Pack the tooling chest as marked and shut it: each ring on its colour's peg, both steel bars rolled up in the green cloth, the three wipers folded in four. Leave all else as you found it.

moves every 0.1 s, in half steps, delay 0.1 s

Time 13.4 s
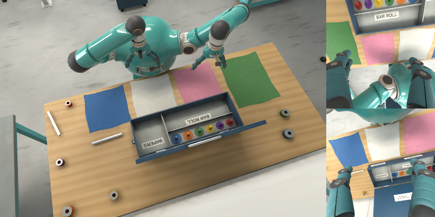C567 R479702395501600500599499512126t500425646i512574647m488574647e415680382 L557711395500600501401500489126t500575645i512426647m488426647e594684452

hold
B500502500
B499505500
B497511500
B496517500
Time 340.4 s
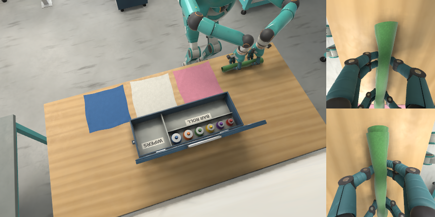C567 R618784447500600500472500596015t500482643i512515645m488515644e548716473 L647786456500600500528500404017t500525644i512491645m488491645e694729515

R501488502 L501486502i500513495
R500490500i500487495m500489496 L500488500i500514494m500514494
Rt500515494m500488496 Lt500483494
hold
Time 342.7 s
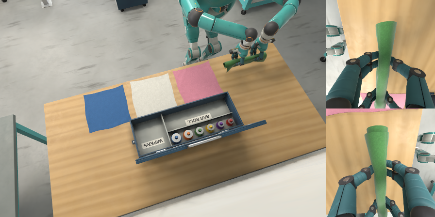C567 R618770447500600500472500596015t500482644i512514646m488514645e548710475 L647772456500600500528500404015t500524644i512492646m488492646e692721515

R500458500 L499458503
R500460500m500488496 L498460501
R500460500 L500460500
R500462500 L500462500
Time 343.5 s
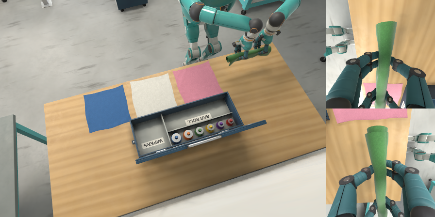C567 R618756447500600500472500596015t500482644i512514646m488514645e550704477 L647758456500600500528500404015t500525644i512492646m488492646e690714516

hold
hold
hold
hold
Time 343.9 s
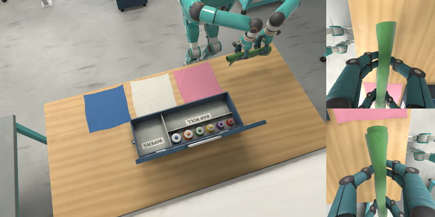C567 R618756447500600500472500596015t500482644i512514646m488514645e550704477 L647758456500600500528500404015t500524644i512492646m488492646e690714516

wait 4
B501499500
B501498500
L498498501 B501497500
B502496500
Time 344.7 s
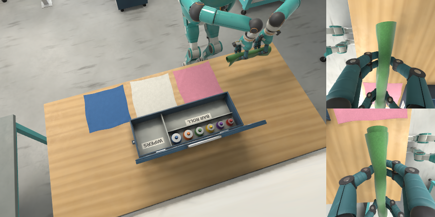C567 R617756446500600500472500596015t500482644i512514646m488514645e549704477 L647758456500600500528500404015t500524644i512492646m488493646e689715515

B503495500
Rt500517493 B503495500
B503494500
B504493500
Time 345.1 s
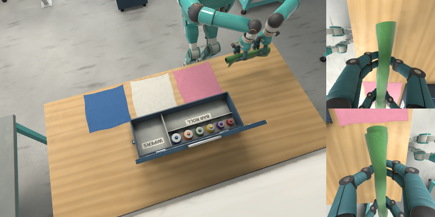C567 R616756444500600500472500596015t500482644i512514646m488514645e548704475 L645758454500600500528500404015t500525644i512492646m488493646e688714514

B504492500
Ri500486495 B505491500
L500498500 B505491500
B505491500
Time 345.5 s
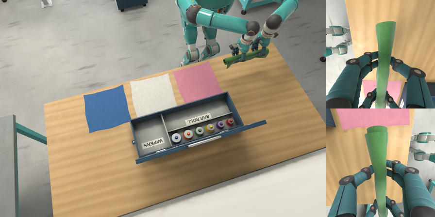C567 R612756441500600500472500596015t500482644i512514646m488514645e544704472 L642758451500600500528500404015t500525644i512492646m488493646e684714510

B505491500
B505491500
B505491500
B505491500
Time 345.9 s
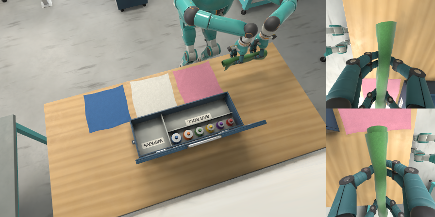C567 R610756438500600500472500596015t500482644i512514646m488514645e542704469 L639758448500600500528500404015t500525644i512492646m488493646e682714508

B505491500
B504491500
B504491500
B504492500
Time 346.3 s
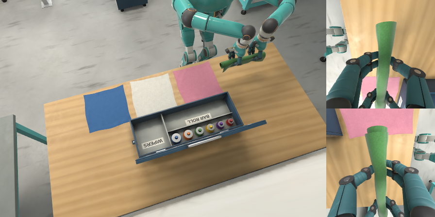C567 R606756435500600500472500596015t500482644i512514646m488514645e538704466 L636758445500600500528500404015t500524644i512492646m488493646e678714504

B504493499
B504494499
B503495500
B502495501
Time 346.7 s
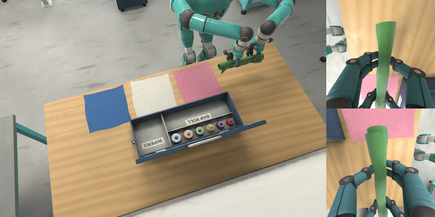C567 R604756433500600500472500596015t500482644i512514646m488514645e536704463 L633758442500600500528500404015t500525644i512492646m488493646e676714502

B502496500
B502497500
hold
hold
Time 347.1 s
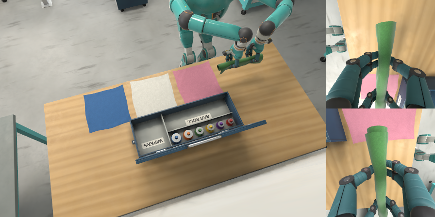C567 R603756431500600500472500596015t500482644i512514646m488514645e535704462 L632758441500600500528500404015t500524644i512492646m488493646e675714501

B500499500
hold
B501498500
B502496500
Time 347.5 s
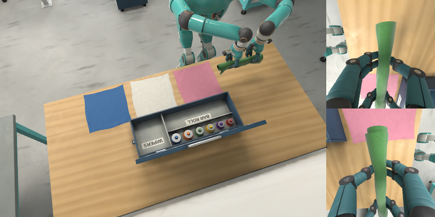C567 R603756432500600500472500596015t500482644i512514646m488514645e535704462 L632758441500600500528500404015t500524644i512492646m488493646e675714501

B503495500
B503494500
B504494500
B504493500
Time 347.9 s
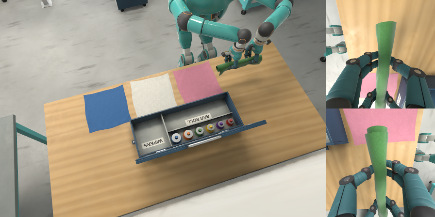C567 R601756429500600500472500596015t500482644i512514646m488514645e533704460 L630758439500600500528500404015t500524644i512492646m488493646e672714499

B504492499
B504491500
B505491500
B505491500
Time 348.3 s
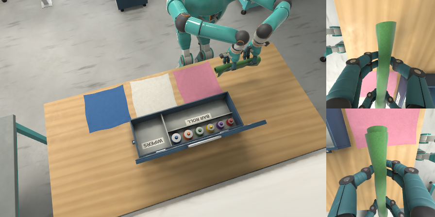C567 R597756427500600500472500596015t500482644i512514646m488514645e529704457 L627758436500600500528500404015t500524644i512492646m488493646e669714496

B505491500
B505491500
B505491500
B505491500
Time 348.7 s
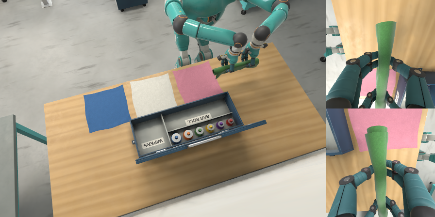C567 R594756423500600500472500596015t500482644i512514646m488514645e526704454 L624758433500600500528500404015t500524644i512492646m488493646e666714492

B505491500
B504492500
B504492500
B504493500
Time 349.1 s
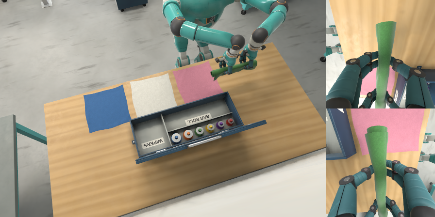C567 R591756420500600500472500596015t500482644i512514646m488514645e523704451 L621758430500600500528500404015t500524644i512492646m488493646e663714489

B503494500
B503495500
B502496500
B502497500
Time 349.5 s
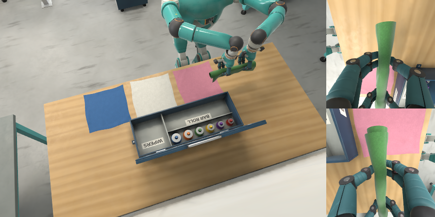C567 R589756418500600500472500596015t500482644i512514646m488514645e522704449 L619758428500600500528500404015t500524644i512492646m488493646e661714488

B501498500
hold
B500499500
hold
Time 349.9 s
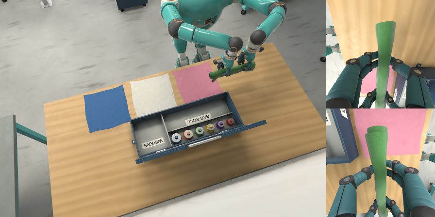C567 R589756418500600500472500596015t500482644i512514646m488514645e521704449 L618758428500600500528500404015t500524644i512492646m488493646e661714487

B501498500
B502496499
B503495500
B503495500
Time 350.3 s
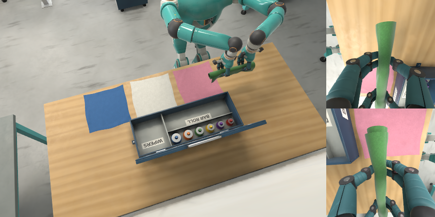C567 R588756417500600500472500596015t500482644i512514646m488514645e520704448 L617758427500600500528500404015t500524644i512492646m488493646e660714486

B503494500
B504493500
B504492500
B504492500
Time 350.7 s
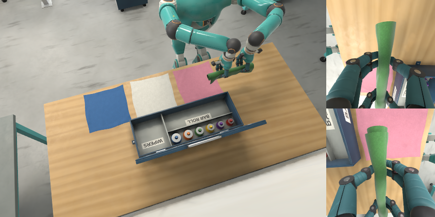C567 R585756415500600500472500596015t500482644i512514646m488514645e517704445 L615758424500600500528500404015t500524644i512492646m488493646e657714484

B505491500
B505491500
B505491500
B505491500
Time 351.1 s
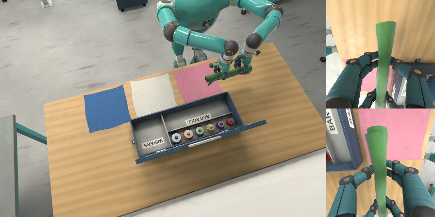C567 R582756411500600500472500596015t500482644i512514646m488514645e514704442 L612758421500600500528500404015t500524644i512492646m488493646e654714481

B505491500
B505491500
B505491500
B505491500
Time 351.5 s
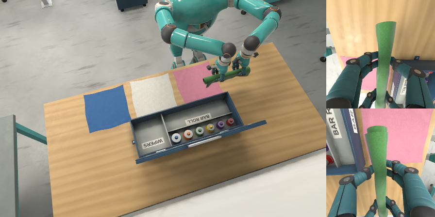C567 R579756408500600500472500596015t500482644i512514646m488514645e511704439 L609758418500600500528500404015t500524644i512492646m488493646e651714477

B504492500
B504493500
B503493500
B503494500
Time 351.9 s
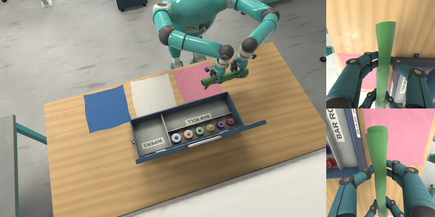C567 R577756406500600500472500596015t500482644i512514646m488514645e509704437 L606758416500600500528500404015t500524644i512492646m488493646e649714475

B503495499
B502496499
B501497500
hold
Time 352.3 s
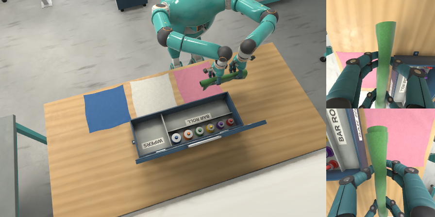C567 R575756404500600500472500596015t500482644i512514646m488514645e507704435 L604758414500600500527500404015t500524644i512492646m488493646e647714473

hold
B501499500
hold
B502497500
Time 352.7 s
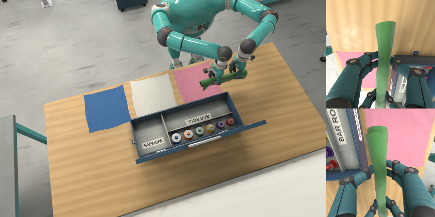C567 R575756404500600500472500596015t500482644i512514646m488514645e507704435 L604758414500600500528500404015t500524644i512492646m488493646e647714473

B502496500
B502495500
B503495500
B504494500
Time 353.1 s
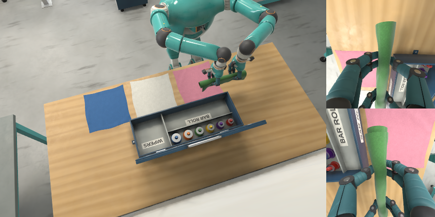C567 R573756402500600500472500596015t500482644i512514646m488514645e505704433 L602758412500600500528500404015t500524644i512492646m488493646e645714471

B504493500
B504492500
B504492500
B505491500
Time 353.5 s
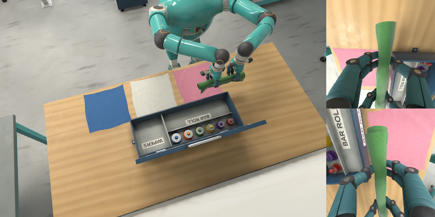C567 R570756400500600500472500596015t500482644i512514646m488514645e502704430 L600758410500600500528500404015t500524644i512492646m488493646e642714469

B505491500
B505491500
B505491500
B505491500
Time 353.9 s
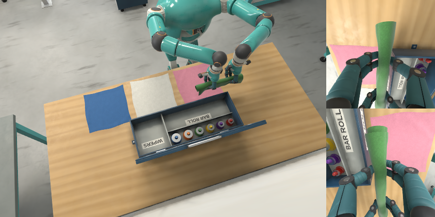C567 R568756397500600500472500596015t500482644i512514646m488514645e500704428 L597758407500600500528500404015t500524644i512492646m488493646e640714466

B505491500
B505491500
B504491500
B504492500
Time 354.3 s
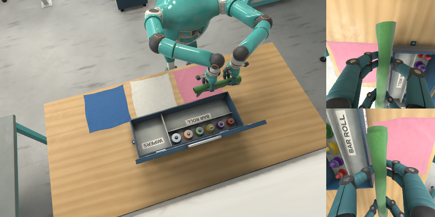C567 R564756393500600500472500596015t500482644i512514646m488514645e496704424 L594758403500600500528500404015t500524644i512492646m488493646e636714462

B504493500
B504493499
B503494499
B502495500
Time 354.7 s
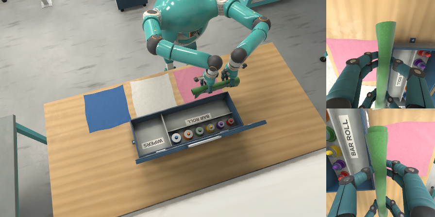C567 R561756391500600500473500596015t500482644i512514646m488514645e494704422 L591758401500600500527500404015t500524644i512492646m488493646e634714460

B502496500
hold
B501499500
hold
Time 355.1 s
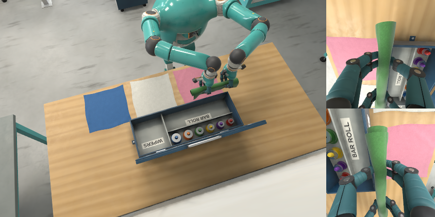C567 R561756390500600500473500596015t500482644i512514646m488514645e493704421 L590758400500600500527500404015t500524644i512492646m488493646e633714459

B500499500
B501498500
B502497500
B502496500
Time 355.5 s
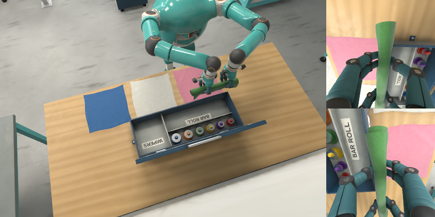C567 R560756390500600500472500596015t500482644i512514646m488514645e492704420 L589758399500600500527500404015t500524644i512492646m488493646e632714458

B502495500
B503494500
B504494500
B504493500
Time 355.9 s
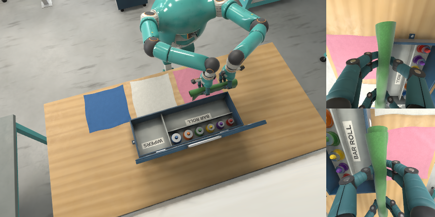C567 R558756388500600500472500596015t500482644i512514646m488514645e490704419 L587758397500600500527500404015t500524644i512492646m488493646e630714457

B504492500
B504491500
B505491500
B505491500
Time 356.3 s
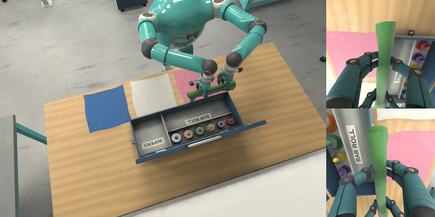C567 R555756385500600500472500596015t500482644i512514646m488514645e487704416 L584758395500600500527500404015t500524644i512492646m488493646e627714454

B505491500
B505491500
B505491500
B505491500
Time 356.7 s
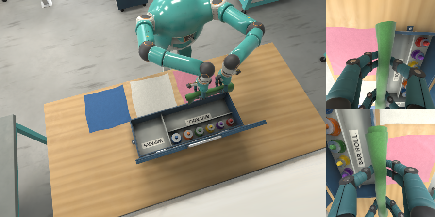C567 R552756382500600500472500596015t500482644i512514646m488514645e484704412 L581758391500600500527500404015t500524644i512492646m488493646e624714451

B505491500
B504492500
B504493500
B504493500
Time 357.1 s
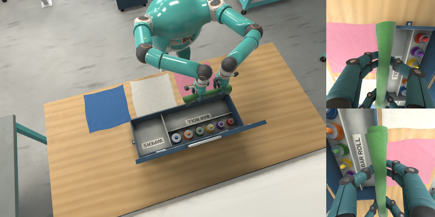C567 R549756379500600500472500596015t500482644i512514646m488514645e482704410 L579758389500600500527500404015t500524644i512492646m488493646e622714448

B503494500
B502495500
B502496500
B502497500
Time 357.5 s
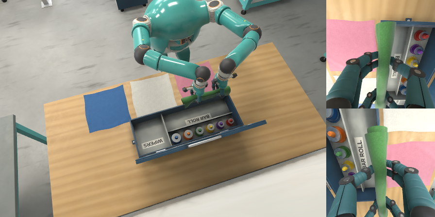C567 R547756377500600500472500596015t500482644i512514646m488514645e479704408 L577758387500600500527500404015t500524644i512492646m488493646e619714446

hold
hold
B500499500
B501498500
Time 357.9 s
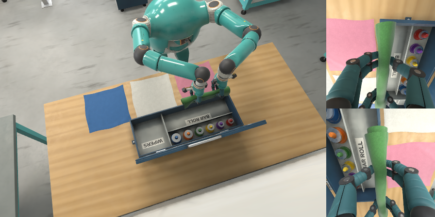C567 R547756377500600500472500596015t500482644i512514646m488514645e479704407 L576758386500600500527500404015t500524644i512492646m488493646e619714445

B502497500
B502496500
B502496500
B503495500
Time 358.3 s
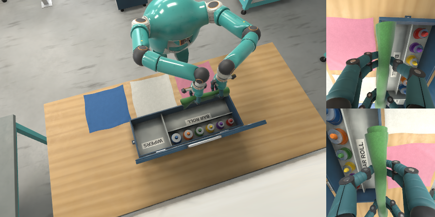C567 R546756375500600500472500596015t500482644i512514646m488514645e478704407 L575758385500600500527500404015t500524644i512492646m488493646e618714445

B504494500
B504493500
B504492500
B504491500
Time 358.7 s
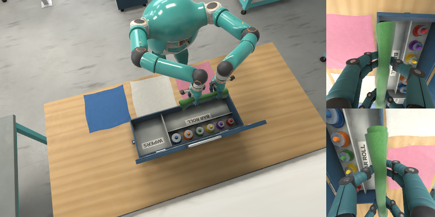C567 R543756373500600500472500596015t500482644i512514646m488514645e475704404 L573758383500600500527500404015t500524644i512492646m488493646e615714442

B505491500
B505491500
B505491499
B505491499
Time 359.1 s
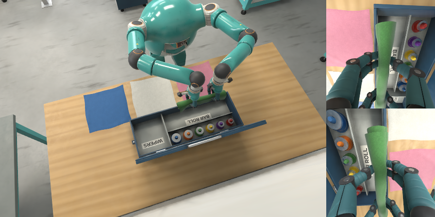C567 R540756370500600500473500596015t500482644i512514646m488514645e472704401 L569758379500600500527500404015t500524644i512492646m488493646e612714439

B505491500
B505491500
B504491500
B504492500
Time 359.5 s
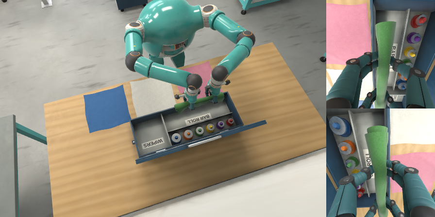C567 R537756367500600500473500596015t500482644i512514646m488514645e469704398 L566758376500600500527500404015t500524644i512492646m488493646e609714435

B504492500
B504493500
B503494500
B503495500
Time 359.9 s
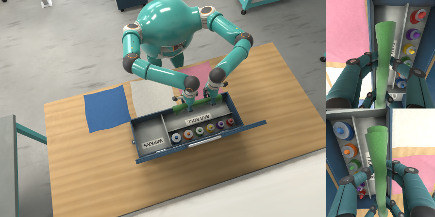C567 R534756364500600500473500596015t500482644i512514646m488514645e466704395 L564758374500600500527500404015t500524644i512492646m488493646e606714433

B502496500
B502497500
B501498500
hold
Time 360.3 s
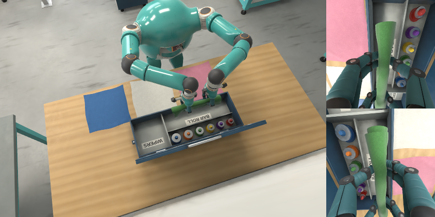C567 R533756363500600500473500596015t500482644i512514646m488514645e465704394 L562758373500600500527500404015t500524644i512492646m488493646e605714432

hold
hold
hold
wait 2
R500504500501500502500 L500504500
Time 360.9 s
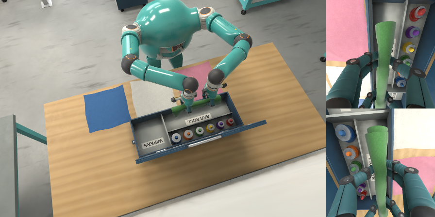C567 R533756363500600500473500596015t500482644i512514646m488514645e465704394 L562758373500600500527500404015t500524644i512492646m488493646e605714432

R500512500503500501500 L500512500503500501500
R499520498506500501500 L499520498507500503500
R497526499508500502500 L496524498508500502500
R497528499508500502500 L497528499508500502500
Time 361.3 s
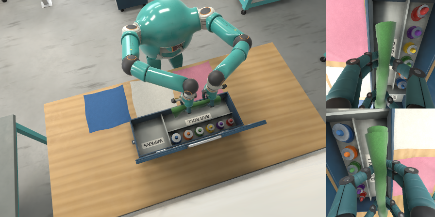C567 R533760363499600503473497596015t500482644i512514646m488514645e466707393 L562761373499600503527503404015t500525644i512492646m488493646e604717431

R499526498507500503500 L497528499508500502500
R499526498507500503500 L499528498508500502500
R499528498508500502500 L499528498508502502500
R497528499508500502500 L499528498507502503500
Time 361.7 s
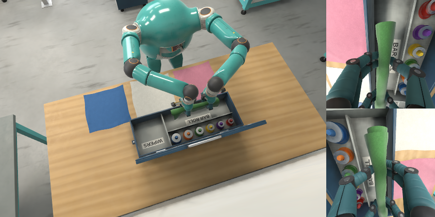C567 R533765363498600508473491596015t500482644i512514646m488514645e467710392 L562767372498600509527509404015t500524644i512492646m488493646e603720429

R499528498507500503500 L498528497507500503500
R499526496 L501526494
R500528493 L502526492
R502524489 L502524489
